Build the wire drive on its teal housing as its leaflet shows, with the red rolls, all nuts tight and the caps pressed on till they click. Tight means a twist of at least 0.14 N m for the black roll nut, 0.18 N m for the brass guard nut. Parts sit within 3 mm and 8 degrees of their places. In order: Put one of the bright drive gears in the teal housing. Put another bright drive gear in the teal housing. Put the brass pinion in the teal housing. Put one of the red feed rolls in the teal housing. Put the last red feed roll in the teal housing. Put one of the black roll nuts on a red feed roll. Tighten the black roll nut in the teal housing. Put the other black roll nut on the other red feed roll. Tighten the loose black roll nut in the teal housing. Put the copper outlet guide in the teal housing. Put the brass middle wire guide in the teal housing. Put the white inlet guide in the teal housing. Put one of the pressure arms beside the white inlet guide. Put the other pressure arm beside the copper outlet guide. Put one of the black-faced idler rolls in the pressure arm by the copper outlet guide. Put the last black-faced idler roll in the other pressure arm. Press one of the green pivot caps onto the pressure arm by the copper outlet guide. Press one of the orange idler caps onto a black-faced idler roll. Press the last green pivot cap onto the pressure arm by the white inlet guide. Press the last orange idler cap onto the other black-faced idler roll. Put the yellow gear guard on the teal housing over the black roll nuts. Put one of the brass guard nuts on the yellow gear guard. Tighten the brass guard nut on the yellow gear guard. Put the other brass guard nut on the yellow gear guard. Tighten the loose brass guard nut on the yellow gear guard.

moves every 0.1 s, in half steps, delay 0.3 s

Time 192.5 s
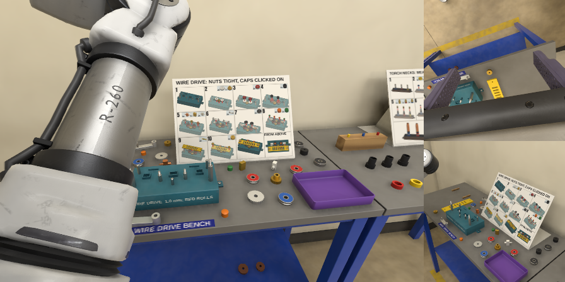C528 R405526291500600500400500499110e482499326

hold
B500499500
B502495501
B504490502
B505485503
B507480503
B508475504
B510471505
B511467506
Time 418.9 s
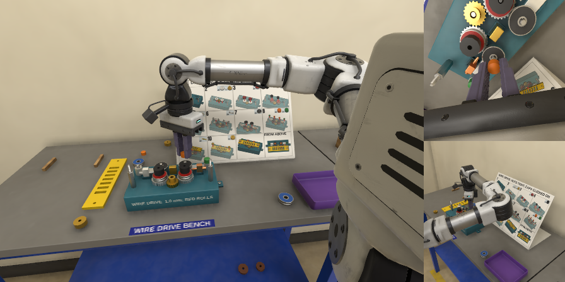C528 R483582376500600500417500555017e572527365

R500516500
R500516500
R500516500
R500514500
R500518500
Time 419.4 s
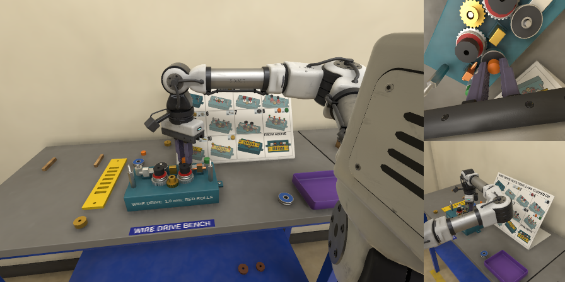C528 R483586376500600500417500555017e572529366

hold
hold
R500508500
R500500500
R500498500
hold
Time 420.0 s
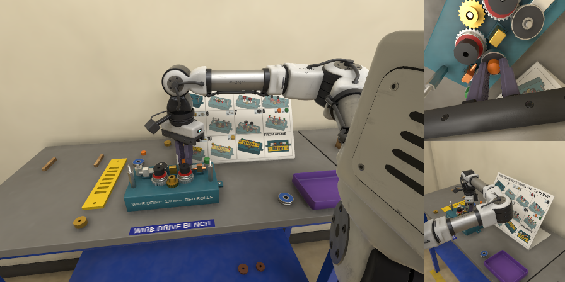C528 R483586376500600500417500555017e572530366

hold
hold
R500500500
R500502500
hold
hold
R500502500502500499514
R500502500502500499507
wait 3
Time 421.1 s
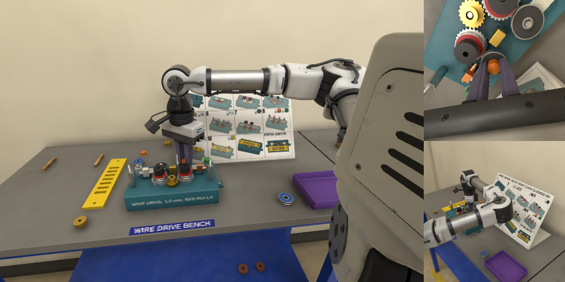C528 R483586376500600500417500555017e572529366

hold
hold
hold
R498480501500502500500
R492462503500508500506
R471460510500528500500
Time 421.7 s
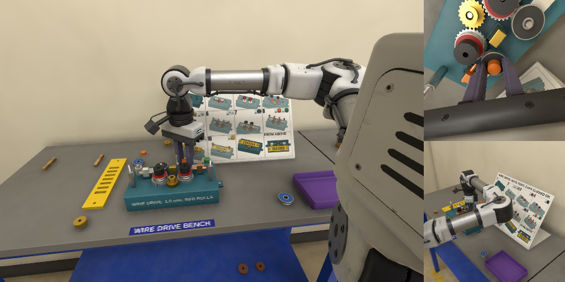C528 R483587376500600500417500555024e572529366

R450474519500552500500
R433496526500568500500
R425516529501574502500
R422526531501576502500
R422526531501578502500
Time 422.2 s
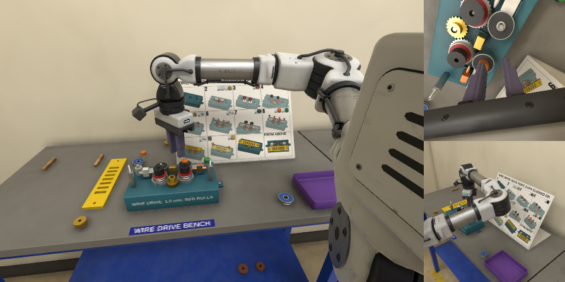C528 R474580380501600500438500579030e562524367

R422526531501578502500
R424526530501578502500
R426526530501576502500
R431526527501570502500
R449530520503550501500
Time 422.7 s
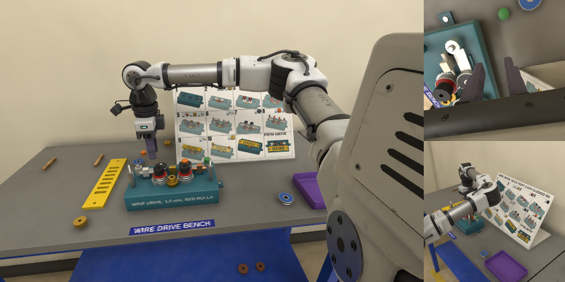C528 R454587388500600499502501600030e542526369

R470532513503528501500
R489522505501512502500
R497508502
hold
hold
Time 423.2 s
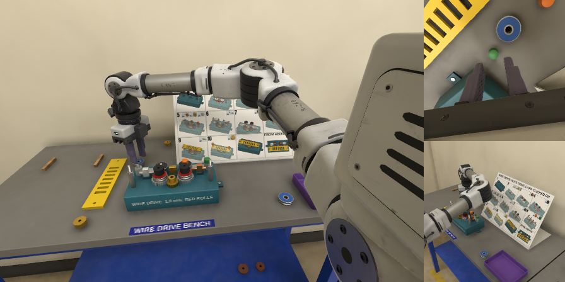C528 R443594392500600500540500592030e530529369

R501514497
R501528497
R500538500
R500538500
R500536500
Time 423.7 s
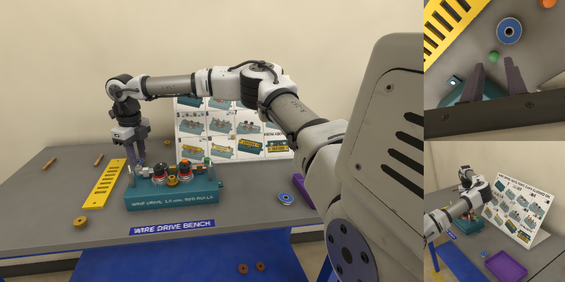C528 R443596392500600500540500592030e530531369

R500530500
R500518500
hold
R500500500
hold
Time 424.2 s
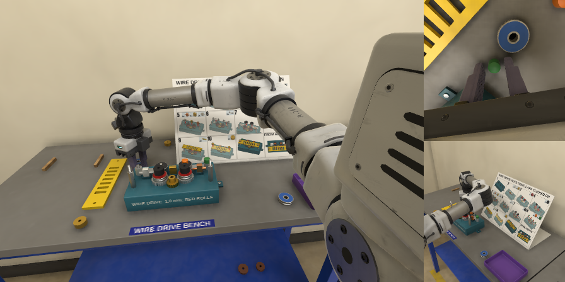C528 R443604392500600500540500592030e530535370

R500500500500500500470
hold
R500500500
hold
hold
hold
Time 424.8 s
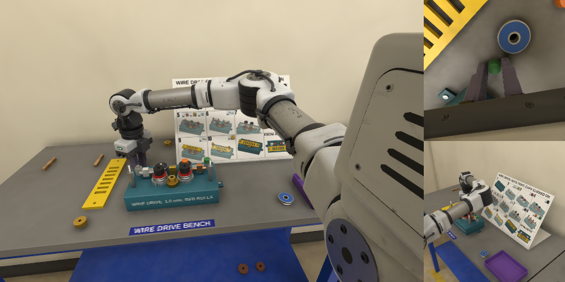C528 R443604392500600500540500592017e530535370

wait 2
R500476500
R500450500
R500430500
R500432500
R500456500
hold
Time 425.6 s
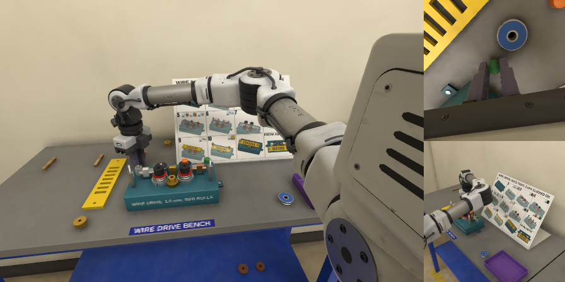C528 R443598392500600500540500592017e530530369

hold
hold
hold
R503486493
R506472484
R513466462
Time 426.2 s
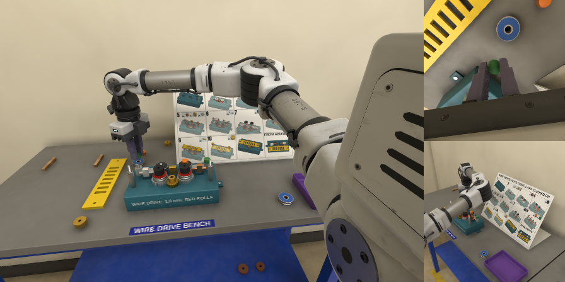C528 R443591392500600500540500592017e530528368

R521470442
R526470432
R525472433
R519478446
R515486461
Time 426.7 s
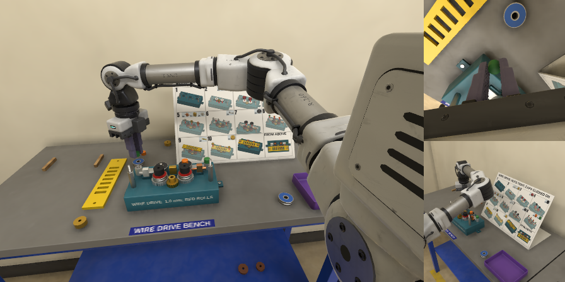C528 R446584383500600500540500592017e536522368

R507492478
hold
hold
hold
R500512500
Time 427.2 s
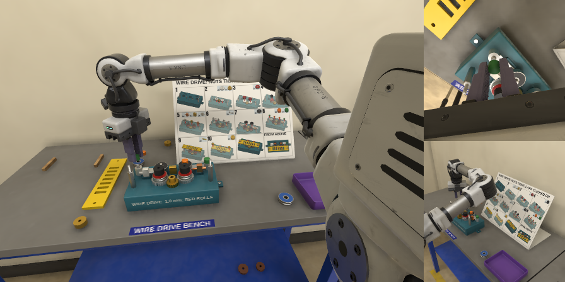C528 R450579372500600500540500592017e540519367

R500524500
R500526500
R500518500
R501514502e498514504
R501514502
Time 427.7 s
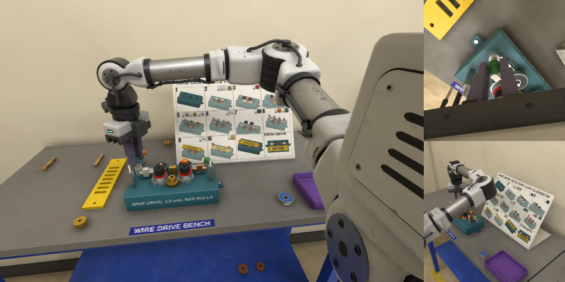C528 R450583372500600500540500592017e540520368

R500516500
R500514500
R500514500
R500520500
R500520500
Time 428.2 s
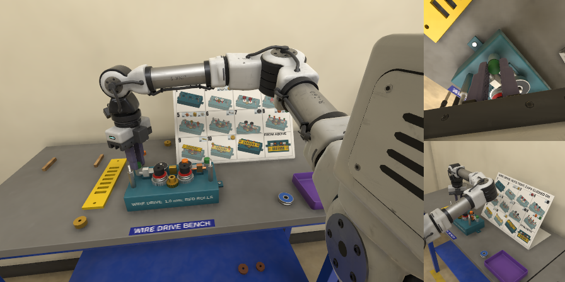C528 R450586372500600500540500592017e540523368

hold
hold
R500510500
R500500500
R500498500
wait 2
R500500500
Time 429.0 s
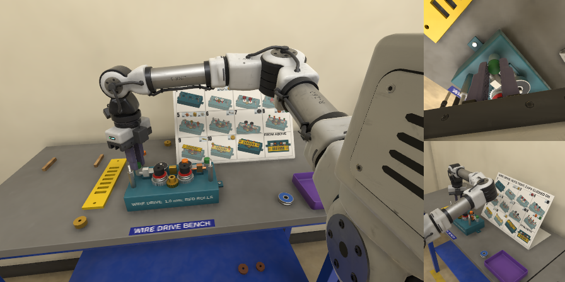C528 R450586372500600500540500592017e540523368

R500502500
hold
hold
R500502500500500500515
R500502500500500500507
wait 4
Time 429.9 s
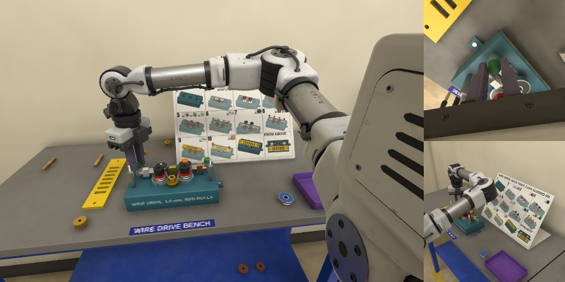C528 R450586372500600500540500592024e540523368

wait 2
R499480503
R498460511500502500506
R489464541500504500500
R480484574500508500500
R473512596500510500500
R472528601502512499500
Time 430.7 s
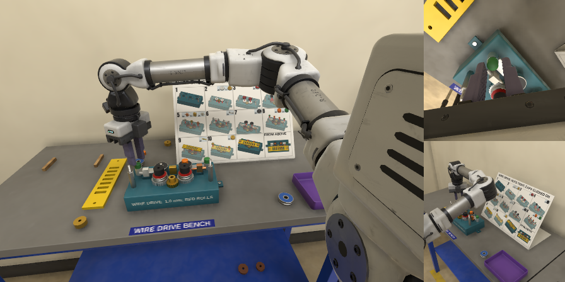C528 R449581376500600500541500591024e539521368

R471538604502512499500
R472538606501510502500
R473538603501510502500
R474534597503510501500
R477528576503508501500
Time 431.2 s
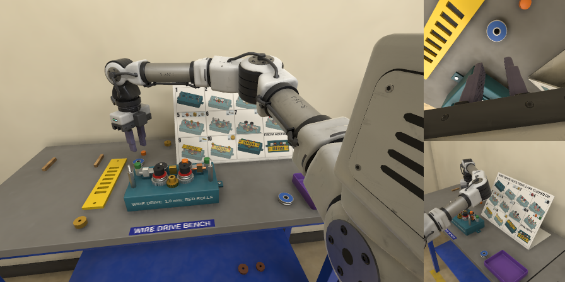C528 R442587401500600499550501587030e525528368

R484520554503506501500
R491512530
hold
hold
R500500500
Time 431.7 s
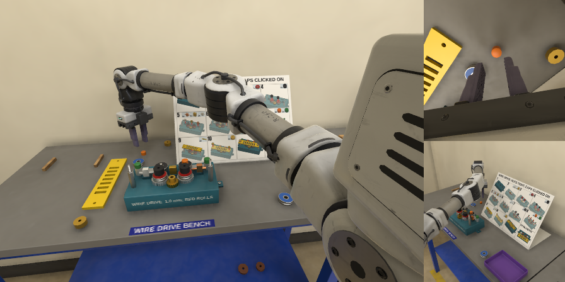C528 R438594418500600499555500583030e509535363

R500502500
R501514502
R503528501
R503538501
R500540500
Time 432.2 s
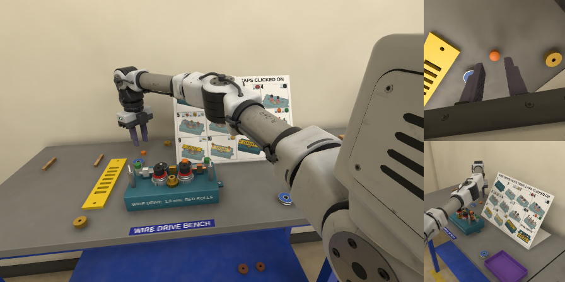C528 R438595419500600500555500583030e509536363

R500536500
R500532500
hold
R500506500
hold
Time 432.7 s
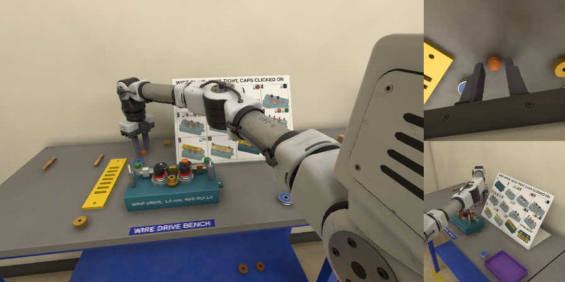C528 R438604419500600500555500583030e510540364

hold
R500500500500500500470
hold
hold
hold
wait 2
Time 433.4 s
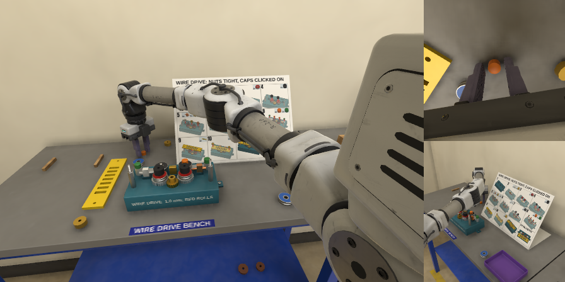C528 R438605419500600500555500583019e510541364

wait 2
R500476500
R500450500
R500430500
R500434500
R500456500
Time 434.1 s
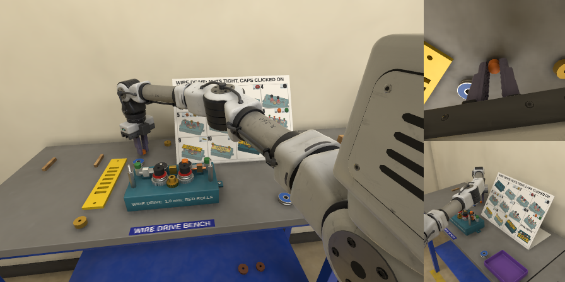C528 R438600419500600500555500583017e510538364

hold
hold
hold
hold
R510496483
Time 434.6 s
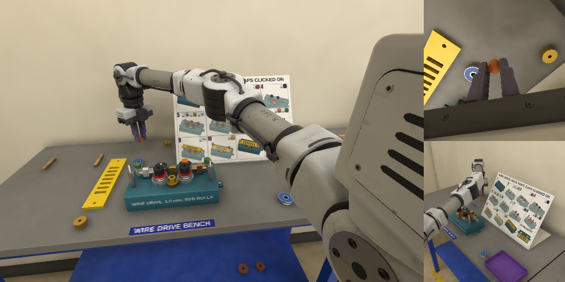C528 R438591419500600500555500583017e509534363

R521492464
R540484442
R549482423
R556480411
R558480408
R560478406496500498500
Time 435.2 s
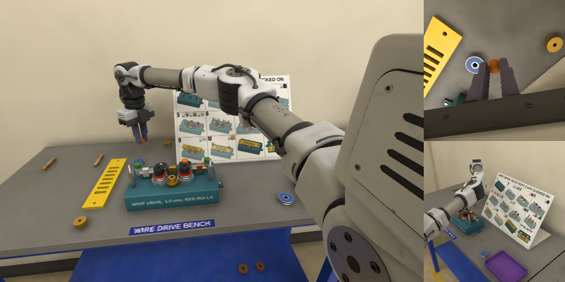C528 R443588410500600501555499583017e526529368

R558478408
R555478410
R554480415
R543484432
R530488451
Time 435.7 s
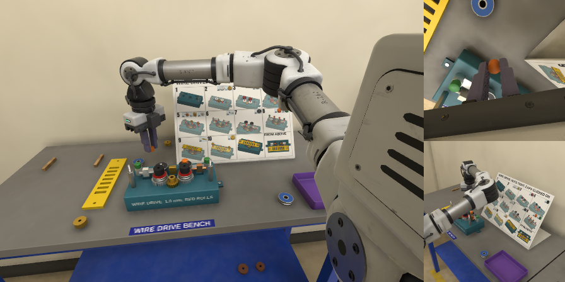C528 R458583387500600501555499583017e548520368

R515494476
R506498491
hold
hold
R500510500
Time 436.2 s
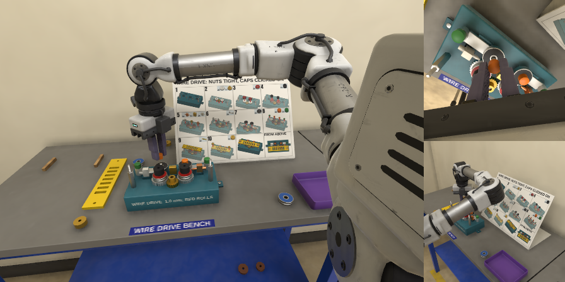C528 R466579374500600500555500583017e555517366

R499522498
R499524498
R500518500
R501514502
R501514502
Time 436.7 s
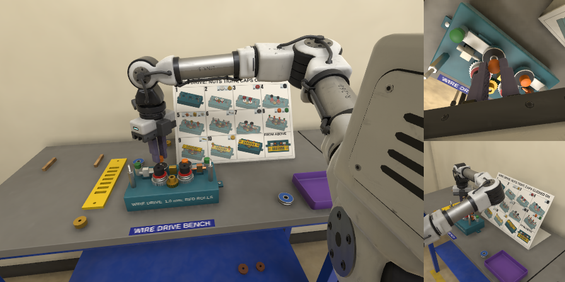C528 R466583374500600500555500583017e555518367

R500516500
R500516500
R500516500
R501520502
hold
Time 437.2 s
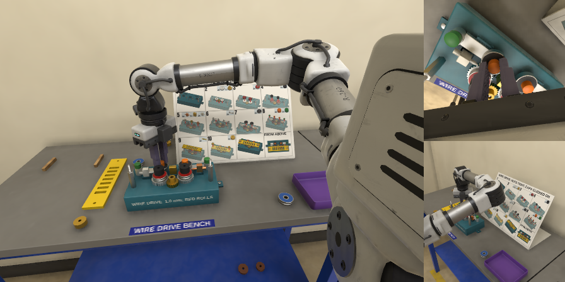C528 R466586374500600500555500583017e555520367

hold
R501510502
R501500502
R501498502
hold
hold
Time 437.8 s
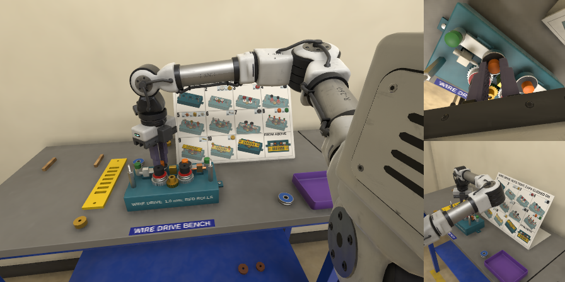C528 R466586374500600500555500583017e555520367

R500500500
R500502500
hold
hold
R500502500500500500514
R500502500500500500507
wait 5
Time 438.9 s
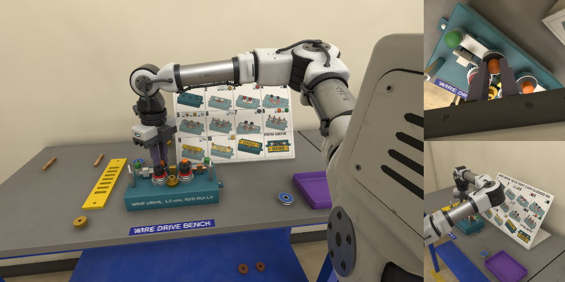C528 R466586374500600500555500583024e555520367

hold
R497484499500502500500
R488468501500508500540
R460466505500524500540
R431476508500540500540
R409490511500550500540
R401496511501556502531
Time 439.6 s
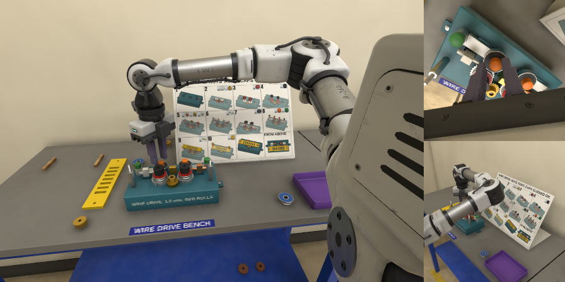C528 R463581375500600500561500579024e552518367

R400500512501558502500
R398500513501558502500
R398504513501558502500
R402514513501556502500
R425540510501544502500
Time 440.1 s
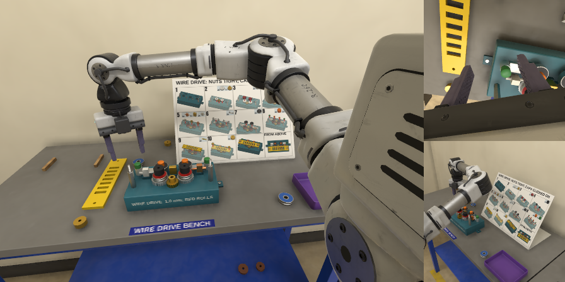C528 R438580378500600499591500541066e527517365

R450562508501528502500
R475564505501514502500
R492550503
R498526501
R500510500500500500500
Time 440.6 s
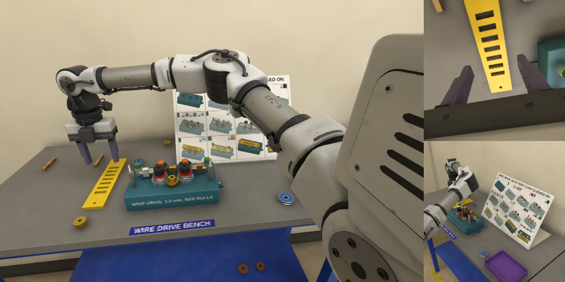C528 R421590380500600500600500509066e509525361

hold
hold
R501514502
R501528502
R501540502
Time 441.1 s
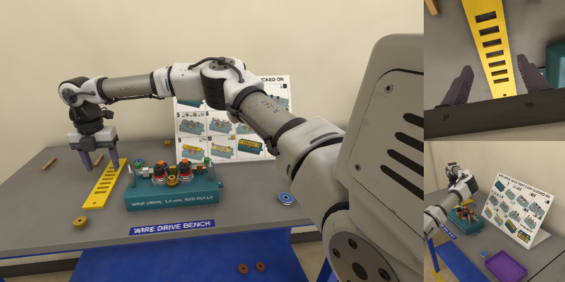C528 R421594380500600500600500509066e509526362

R501542502
R500538500
R500532500
R500518500
R500508500
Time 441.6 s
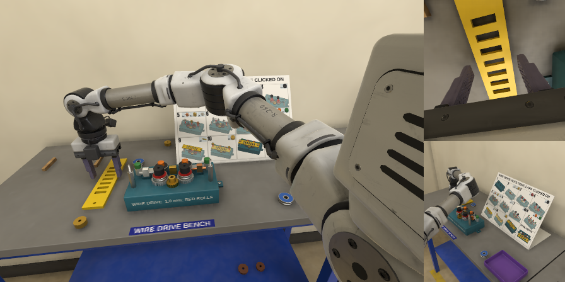C528 R421603380500600500600500509066e509531363

hold
hold
R500478500
R500456500
R500444500
R502452499
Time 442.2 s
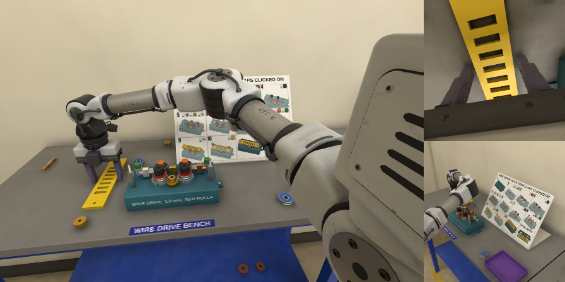C528 R421604380500600500600500509066e509531363

R500470500500502500500
R500488500
hold
hold
R500504517
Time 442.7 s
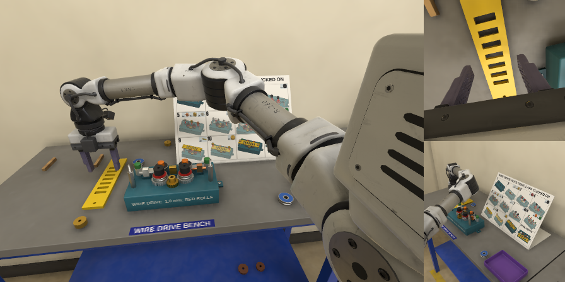C528 R421594380500600500600500508066e509527362

R497510538
R494516559
R494520567
R495526554
R496534534
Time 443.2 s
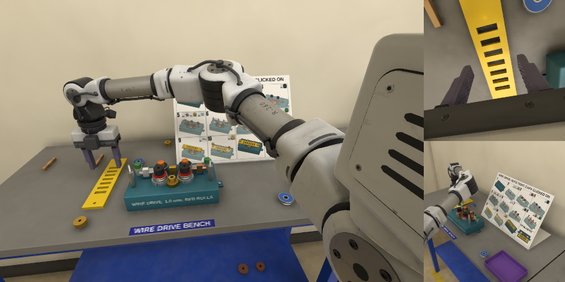C528 R420596387500600500600500508066e507529361

R498538516
R499536506
R500522500
R500508500
hold
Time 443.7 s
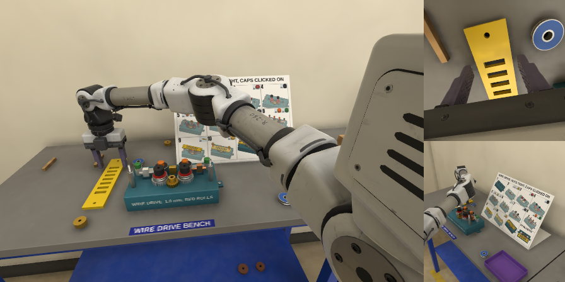C528 R420604395500600499600500508066e503536360

hold
R500478500
R500456500
R500444500
R500452500
R499470498
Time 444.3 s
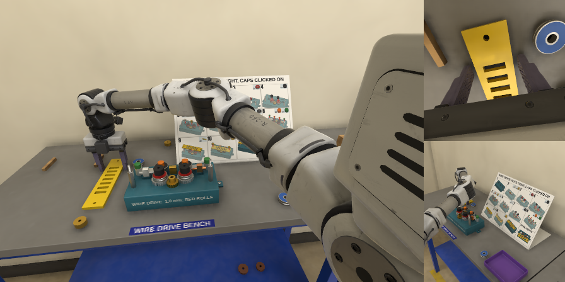C528 R420603395500600500600500508066e503534360

hold
hold
hold
hold
R503500483
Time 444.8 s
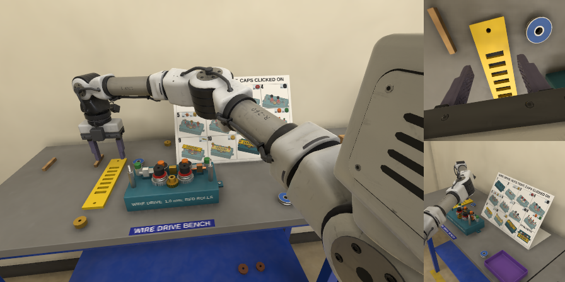C528 R420594395500600500600500508066e503531360

R505502465
R507500442
R506500426
R508500412
R509502407
R510500411
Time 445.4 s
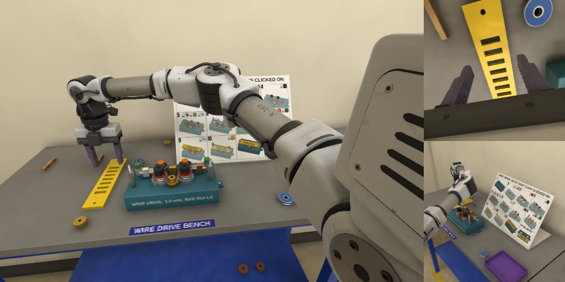C528 R421594384500600500600500508066e508528362

R508500420
R505500436
R503500454
R503502476
R500502490
